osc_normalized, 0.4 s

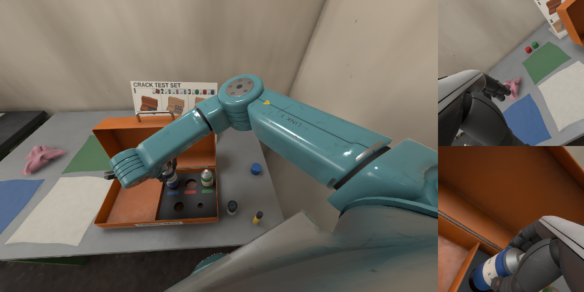R 457 12 939, 0 0 -100, 82 -57 0, 37, tips 16 19 124, 21 71 125, 4 71 125. L 426 583 1193, 0 0 -100, -97 26 0, 96, tips 15 12 123, 21 -106 124, 4 -106 125. Base. Head -26 49. Camera 123 -34 1406, 60 -29 -75, -43 -90 0

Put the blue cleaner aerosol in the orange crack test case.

[0.004, -0.001, -0.060, 0.000, 0.000, 0.000, 0.54, 0.000, 0.000, 0.000, 0.000, 0.000, 0.000, 0.000, 0.000, 0.000, 0.000, 0.000, 0.000, 0.000, 0.000, 0.000, -1.00, 0.000, 0.000, 0.000, 0.000, 0.000, 0.000, 0.000, 0.000, 0.000, 0.000, 0.000, 0.000, 0.000, 0.000]
